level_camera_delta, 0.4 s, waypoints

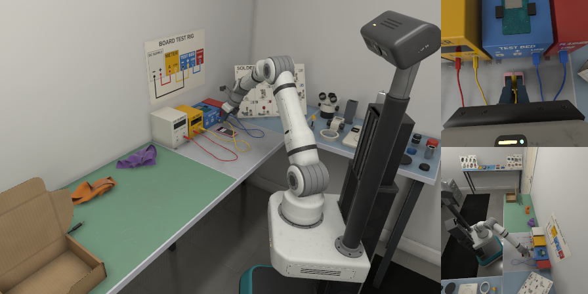R 28 733 1502, -37 90 25, 57 1 82, 10. Base. Camera 800, 1 51 86, 100 -2 0

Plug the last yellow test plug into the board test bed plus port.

R489518518501503500490 B500500500
